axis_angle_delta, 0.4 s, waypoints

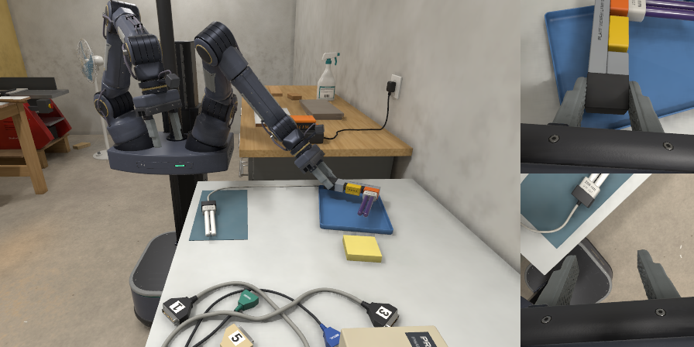R 467 121 215, 8 17 -98, 83 -55 -3, 60. L 373 582 54, 33 67 -66, 90 -43 1, 39. Camera 1281 384 479, -91 -2 -40, -2 100 1

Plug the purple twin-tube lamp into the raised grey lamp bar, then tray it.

right position: 0.0 0.0 0.0
left position: -0.1 0.1 -2.5; rotation: 0.67 0.25 0.70 0.7; gripper: 0.0
